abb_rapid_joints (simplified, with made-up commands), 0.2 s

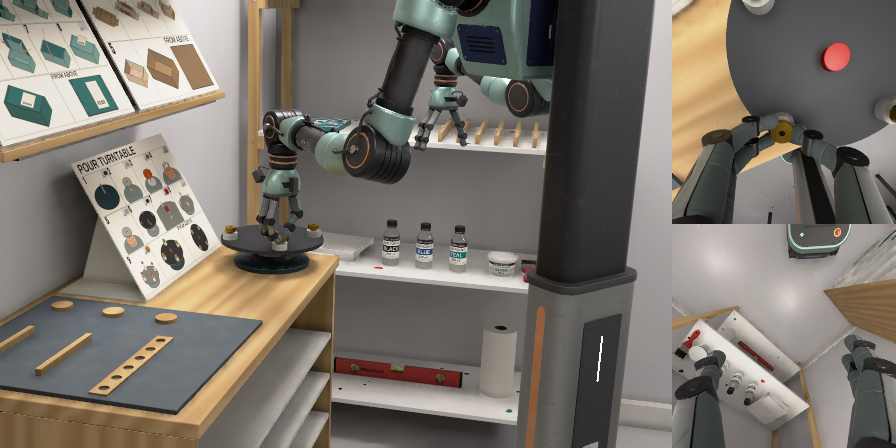R joints 36 3 74 3 -110 -91, 591 -261 228, 0 0 -100, 0 100 0, 126, tips 0 -75 146, 12 74 147, -12 74 147. L joints 2 15 96 15 -96 103, 434 324 92, 2 1 -100, 20 -98 0, 14, tips 0 16 145, 12 -14 145, -12 -16 146. Torso joints 936. Base. Camera -1156 1301 595, 79 -56 -25, -57 -82 3
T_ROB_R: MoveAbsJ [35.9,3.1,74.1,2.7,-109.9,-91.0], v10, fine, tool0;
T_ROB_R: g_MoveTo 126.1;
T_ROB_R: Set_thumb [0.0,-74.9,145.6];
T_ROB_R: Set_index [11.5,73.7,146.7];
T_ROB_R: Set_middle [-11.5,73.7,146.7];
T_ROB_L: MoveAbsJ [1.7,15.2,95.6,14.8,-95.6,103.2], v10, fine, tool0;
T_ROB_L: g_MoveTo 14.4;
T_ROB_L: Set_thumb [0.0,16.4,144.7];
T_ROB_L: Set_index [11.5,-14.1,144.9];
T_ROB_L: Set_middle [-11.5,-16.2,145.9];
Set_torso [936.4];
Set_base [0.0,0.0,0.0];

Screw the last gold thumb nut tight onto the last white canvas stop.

T_ROB_R: Set_index [11.5,73.6,146.8];
T_ROB_R: Set_middle [-11.5,73.6,146.8];
T_ROB_L: MoveAbsJ [1.6,15.2,95.8,15.0,-95.7,102.9], v10, fine, tool0;
T_ROB_L: g_MoveTo 0.2;
T_ROB_L: Set_thumb [0.0,12.4,143.7];
T_ROB_L: Set_index [11.5,-11.1,143.9];
T_ROB_L: Set_middle [-11.5,-13.2,144.9];
Set_base [0.0,0.1,0.0];
